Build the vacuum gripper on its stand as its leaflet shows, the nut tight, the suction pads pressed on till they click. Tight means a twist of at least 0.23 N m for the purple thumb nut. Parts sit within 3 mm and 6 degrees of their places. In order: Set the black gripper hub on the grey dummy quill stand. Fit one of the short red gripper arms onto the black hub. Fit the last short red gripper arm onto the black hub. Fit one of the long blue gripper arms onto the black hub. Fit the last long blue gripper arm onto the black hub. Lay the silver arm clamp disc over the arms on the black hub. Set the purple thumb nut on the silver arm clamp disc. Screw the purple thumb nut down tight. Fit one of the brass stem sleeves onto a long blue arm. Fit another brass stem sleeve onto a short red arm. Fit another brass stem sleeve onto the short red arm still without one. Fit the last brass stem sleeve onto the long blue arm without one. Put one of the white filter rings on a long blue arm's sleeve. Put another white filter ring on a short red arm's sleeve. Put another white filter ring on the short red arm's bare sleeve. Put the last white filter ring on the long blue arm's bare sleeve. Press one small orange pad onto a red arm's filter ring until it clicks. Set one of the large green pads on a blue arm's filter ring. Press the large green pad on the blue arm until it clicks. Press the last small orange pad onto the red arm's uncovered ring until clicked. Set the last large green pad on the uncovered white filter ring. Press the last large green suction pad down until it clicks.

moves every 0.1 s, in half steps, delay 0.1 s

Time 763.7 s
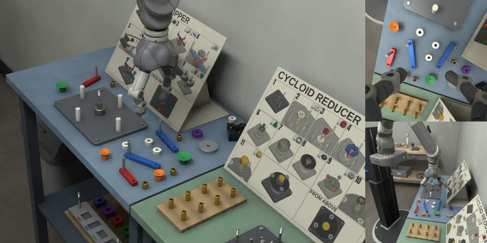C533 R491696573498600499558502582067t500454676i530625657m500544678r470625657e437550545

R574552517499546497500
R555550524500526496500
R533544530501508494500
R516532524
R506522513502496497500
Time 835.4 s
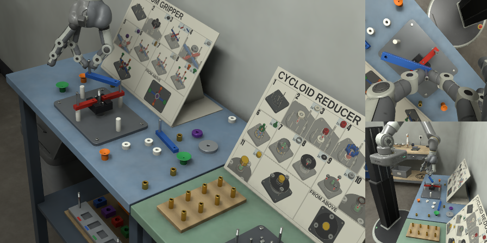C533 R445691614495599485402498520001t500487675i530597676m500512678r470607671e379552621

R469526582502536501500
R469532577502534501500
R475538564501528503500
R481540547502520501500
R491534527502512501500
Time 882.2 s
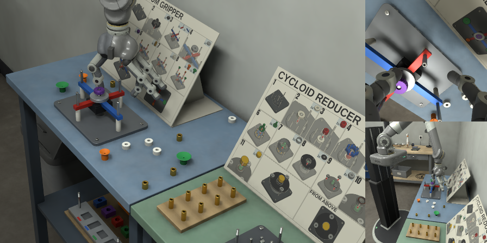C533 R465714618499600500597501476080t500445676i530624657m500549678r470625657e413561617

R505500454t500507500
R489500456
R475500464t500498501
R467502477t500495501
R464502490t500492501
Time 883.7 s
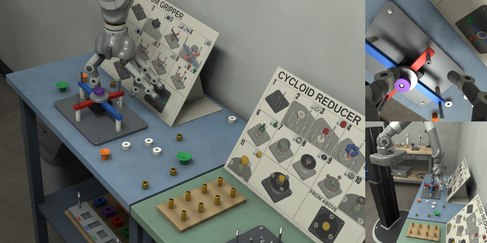C533 R464714618499600499597500477083t500442676i530624657m500549678r470625657e412561617

R521500466t500510500
R508500453t500510500
R489500449t500506500
R474502454
R465502474t500495500
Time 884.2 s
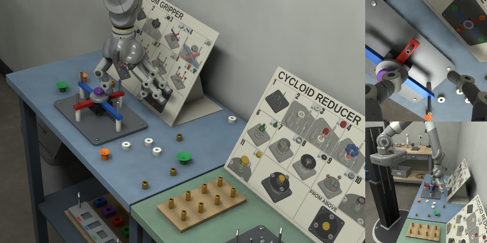C533 R469714611500600500597500475068t500458675i530624657m500549678r470625657e417560614

R463502491t500493501
R463500508t500490501
R463500522t500486501
R472502539t500483501
R487502553t500482501
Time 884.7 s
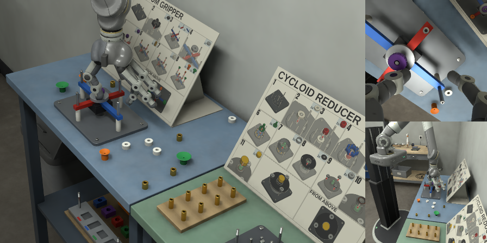C533 R462714606500600499597500477064t500461675i530624657m500549678r470625657e415557611

R508500556t500489500
R519500538
R526500518t500501500
R531500507t500506500
R529500494t500508500e513510501
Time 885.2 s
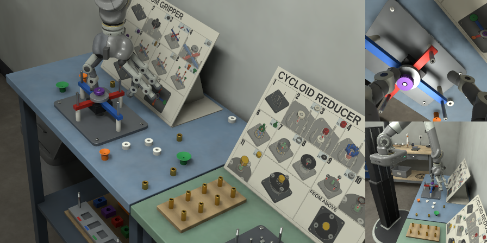C533 R462714617500600499597500477084t500442676i530624657m500549678r470625657e412560617

R529500480t500509500e516506496
R519500465t500510500
R508500453t500510500
R490500447t500506500
R474500451
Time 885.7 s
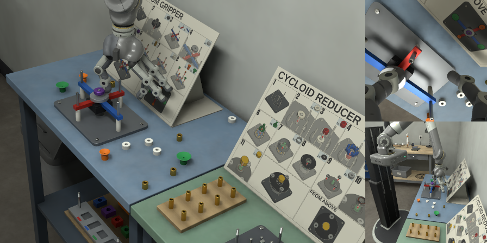C533 R469714614500600500597500474071t500454676i530624657m500549678r470625657e416561615

R465500474t500495500
R462502493t500493500
R464502509t500491501
R465502523t500487501
R472502539t500485501
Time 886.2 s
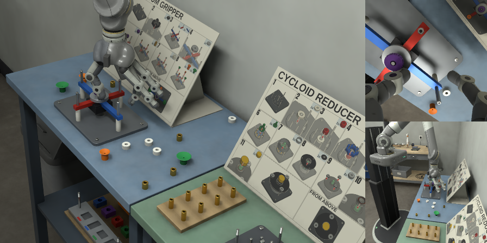C533 R463714606500600499597500476065t500460675i530624657m500549678r470625657e416557611

R483500551t500483501
R498500546t500488501
Rt500496500
R500500496t500501500
Rt500506500
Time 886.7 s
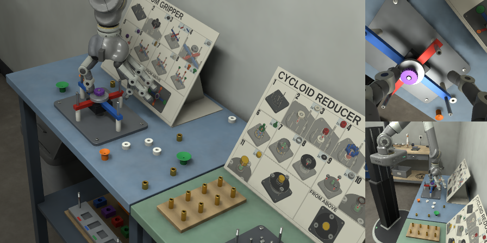C533 R459714614500600499597500477083t500442676i530624657m500549678r470625657e412558615

Rt500507500
Rt500508500
Rt500507500
R503500511t500508500
R506500532
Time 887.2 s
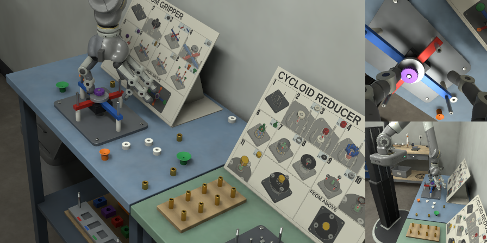C533 R459714613500600500597500477080t500445676i530624657m500549678r470625657e412558615

R518500532t500508499
R536498510t500506499
R541498490t500501500
R537500478t500499500
R524500468
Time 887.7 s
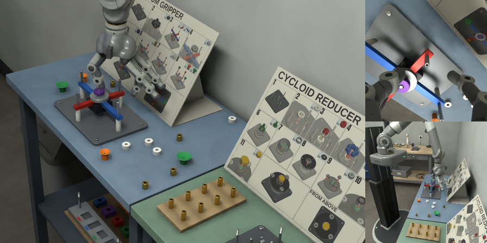C533 R465714618500600500597500476075t500450676i530624657m500549678r470625657e413561617

R510500461
R496500449e514492481
R478500447t500497500e510488480
R466502467t500493501e502484482
R462502489t500491501e495486490
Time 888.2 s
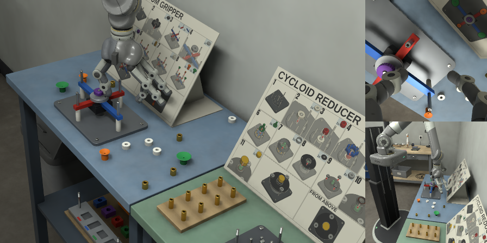C533 R468714610500600500597500475069t500456675i530624657m500549678r470625657e417559613

R463502503t500489501e487490499
R462502519t500487501e480494509
R469502535t500485501e476500516
R484500549t500486501e475504522
R505500550t500492500e480510525
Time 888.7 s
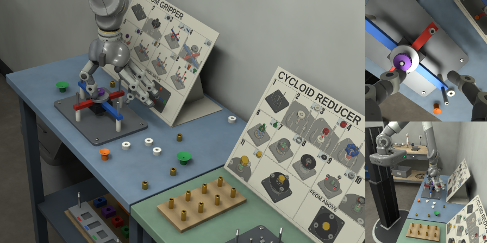C533 R459714608499600499597500477077t500448676i530624657m500549678r470625657e414557612

R518502537t500498500e489514522
R524500522t500501500e499514513
R529498511t500506500e507512507
R532500498t500508500e514508499
R529502483t500510500e521506492
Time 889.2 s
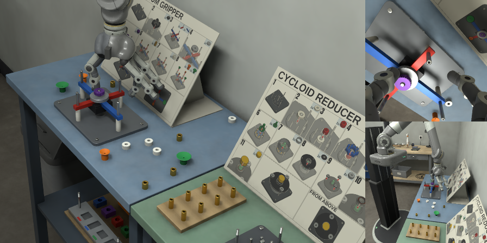C533 R464714617500600499597500477084t500441676i530624657m500549678r470625657e412561617

R523500467t500511499e521498485
R510500452t500511499e520492479
R493500446500496500500t500508499e516488477
R475500445
R466500472t500497501
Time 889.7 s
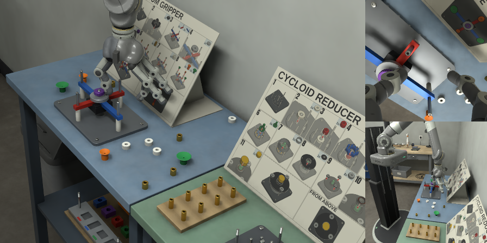C533 R469714611500600500597500474069t500456675i530624657m500549678r470625657e417560614

R463502491t500495501
R469502500t500492501
Rt500488501
Rt500485501
R493502507t500484501
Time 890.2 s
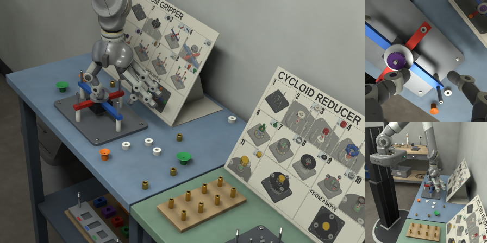C533 R462714606500600500597500476066t500459675i530624657m500549678r470625657e416557611

Rt500484501
Rt500485501
Rt500485501
R490500513t500486500
R487502518t500486500
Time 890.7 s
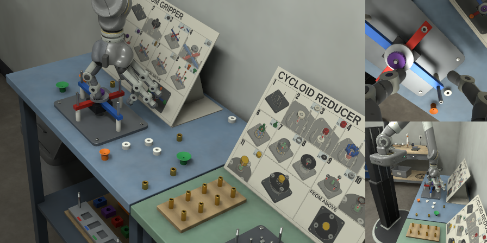C533 R462714606500600500597500477074t500452676i530624657m500549678r470625657e416557611

R487502520
R488500523
R496500518
R497500512t500501500
R498500511t500504500
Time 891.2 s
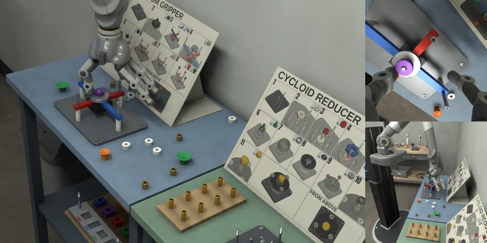C533 R460714610500600500597500477087t500438676i530624657m500549678r470625657e414557613

R498500511t500506500
R500500512t500508500
R503500511t500509500
R505500510t500510499
R508500510t500511499
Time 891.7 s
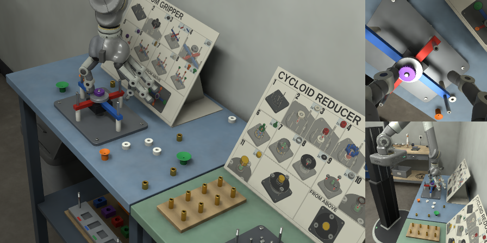C533 R459714613500600500597500477084t500441676i530624657m500549678r470625657e413558614

R510498511t500512499
R513498510t500512500
R514498508t500513500
R515500507t500514500
R517500503t500513499
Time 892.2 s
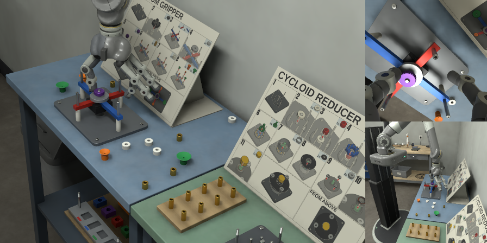C533 R460714616499600500597501476080t500445676i530624657m500549678r470625657e412559616

R518498502t500513499
R519498500t500513499
R519500495t500513499
R514500492
hold
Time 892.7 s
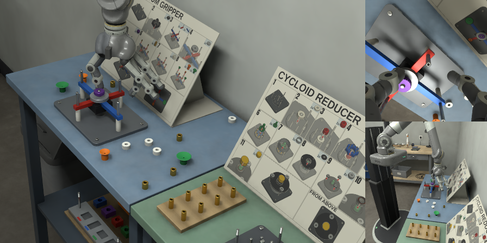C533 R463714618499600500597501476075t500450676i530624657m500549678r470625657e412560617

R506500490
Rt500504500
Rt500499500
R499500502t500501493m500493493
R502500513t500504487m500488485
